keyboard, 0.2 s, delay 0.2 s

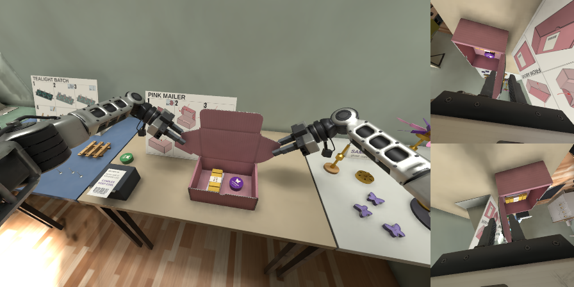R 216 383 406, -76 64 12, -17 -1 -99, 29. L -123 383 464, 75 65 -12, 16 0 99, 28. Base. Head 5 41. Camera 557, 0 66 75, 100 0 0

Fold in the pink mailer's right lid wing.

-
